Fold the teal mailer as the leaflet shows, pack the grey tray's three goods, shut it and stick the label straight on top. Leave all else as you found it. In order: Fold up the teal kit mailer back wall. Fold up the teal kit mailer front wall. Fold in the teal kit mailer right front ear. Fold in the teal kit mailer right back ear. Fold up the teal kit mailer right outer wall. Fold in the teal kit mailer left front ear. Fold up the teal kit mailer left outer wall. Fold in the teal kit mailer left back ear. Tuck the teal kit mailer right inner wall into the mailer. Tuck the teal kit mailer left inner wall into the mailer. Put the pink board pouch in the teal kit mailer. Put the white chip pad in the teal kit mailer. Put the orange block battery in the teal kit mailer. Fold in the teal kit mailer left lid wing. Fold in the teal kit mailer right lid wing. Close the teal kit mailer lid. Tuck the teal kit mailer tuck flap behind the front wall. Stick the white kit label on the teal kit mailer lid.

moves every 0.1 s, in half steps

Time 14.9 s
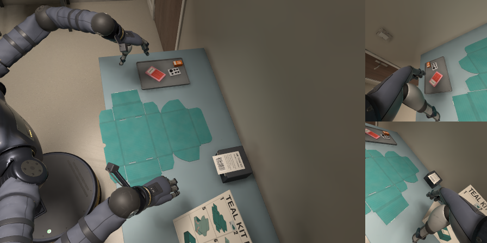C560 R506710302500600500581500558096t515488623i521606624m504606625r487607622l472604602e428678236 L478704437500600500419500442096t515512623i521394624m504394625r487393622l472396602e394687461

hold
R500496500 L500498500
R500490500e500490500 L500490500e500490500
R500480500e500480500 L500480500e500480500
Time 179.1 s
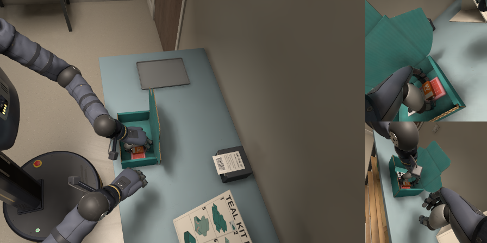C560 R485720311514599508555486582022t515529625i521565626m504565626r488566622l473568609e416687226 L488747354500600499402500481053t516488625i524419626m506419625r490457557l478459551e416715414

Lr500501504l501501504
L500484500r500503504l501502504
L500456500r500503504l500501504
L500452500t499499500r500501504
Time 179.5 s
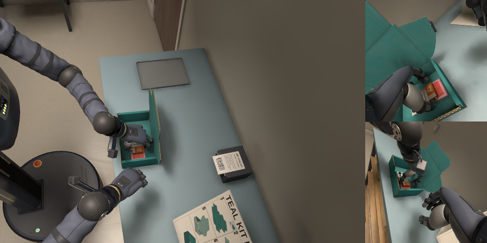C560 R485720311514599508555486582022t515529625i521565626m504565626r488566622l473568609e416687226 L488741354500600499402500481055t516488625i524418626m506419625r490460563l478461557e417714414

L500474500r500499503l500499503
Lr500500502l501500502
Lr500500502
hold
R497500505505506505500 L498488500t500501500m500499500
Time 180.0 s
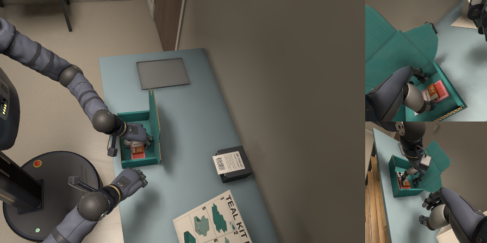C560 R485720311514599508555486582022t515529625i521565626m504565626r488566622l473568609e416687226 L488739354500600499402500481054t515488625i524418626m506419625r490460566l479461560e418714414

R494502517511514513500 L496464499
R490504524518520519500 L496448499
R489504526519522521500 L496444501
R487504526519522521500 L491454520496504499500e507490522
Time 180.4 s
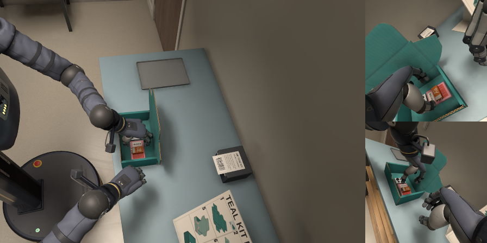C560 R483721315503598518567485573022t515529625i521565626m504565626r488566622l473568609e415692229 L487730354500600499402500481055t515488625i524418626m506418625r490460566l479461560e421712413

R487504528519522521500 L478472554490510499500e481504565
R487506528519520521500 L467486582484516500500
R488504530518520519500 L462488591482518499500
R489504528518522519500 L465488590484518500500
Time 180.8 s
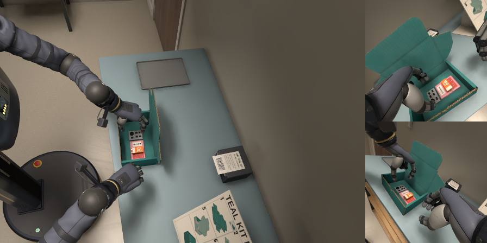C560 R480722322492594533580487559022t515529625i521565626m504565626r488566622l473568609e414699233 L481725368500599489400499491055t515488625i524418626m506418625r490460566l479461560e413714430

R487506526519522521500 L466490586484516500500
R488506524519522521500 L466490584482516499500
R487506526519522521500 L466488586482518499500
R485506527519522521500 L477490581479514501500
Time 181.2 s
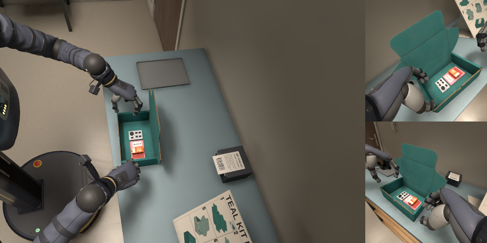C560 R477723328484586548590493543022t515529625i521565626m504565626r488566622l473568609e410706238 L473723387499597476400500505055t515488625i524418626m506418625r490460566l479461560e397713449

R485506525519520521500 L499496568471504501500
R485508542513518516500 L515502555464498503500
R486510571503516505500 L520504551462496503500
R482508594498514500500 L520504552462496503500
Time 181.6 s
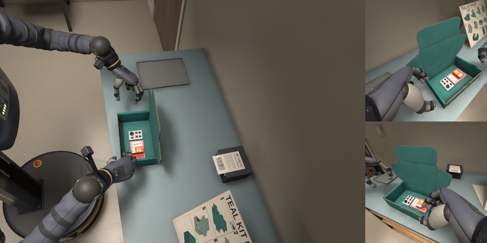C560 R473724338482579558596500529022t515529625i521565626m504565626r488566622l473568609e408714247 L475722399497588453400500506055t515488625i524418626m506418625r490460566l479461560e386711458

R480506604496512499500 L517504556462496503500
R478510602494512499500 L519502554463496501500
R480514596494512499500 L524504550463498501500
R486528581496508499500 L541506541465500501500
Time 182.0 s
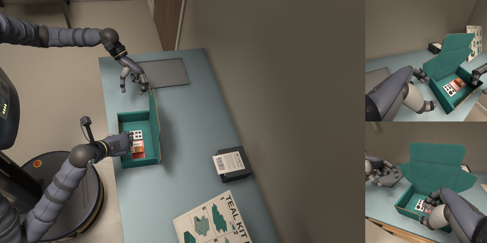C560 R469727360488582557598500520022t515529625i521565626m504565626r488566622l473568609e410726269 L479722410497571430400500504055t515488625i524418626m506418625r490460566l479461560e381711459

R490548562498504500500 L564508533467502502500
R495558542 L583508521472504503500
R497558528 L595510510479504503500
R498544516 L587508498485504500500
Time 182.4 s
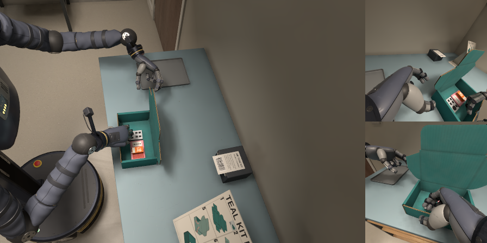C560 R468738371489582556598500519022t515529625i521565626m504565626r488566622l473568609e406729278 L496723414494554416400499507055t515488625i524418626m506418625r490460566l479461560e396711453

R499520506 L571508487490504499500
L549506486494504500500
L525502490
L509500496500500500500
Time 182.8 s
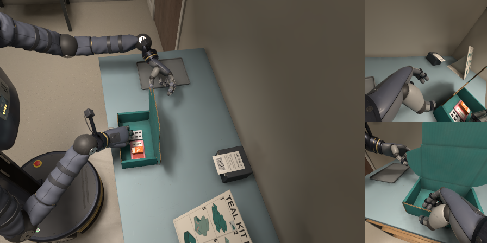C560 R468740372489582556598500519022t515529625i521565626m504565626r488566622l473568609e405730278 L507724412491549414401499510055t515488625i524418626m506418625r490460566l479461560e409707447

L502500500
hold
hold
hold
Rt500506500i500495500m500494500r500494500l500495500 L500500494
